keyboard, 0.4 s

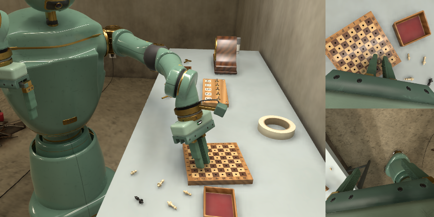R -374 316 601, 0 100 0, -97 0 22, 110. L 99 449 572, 27 93 -25, -69 1 -72, 15. Camera 1283, 0 46 89, 100 1 0

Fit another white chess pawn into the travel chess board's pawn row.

L> a2 r12 s1 z3
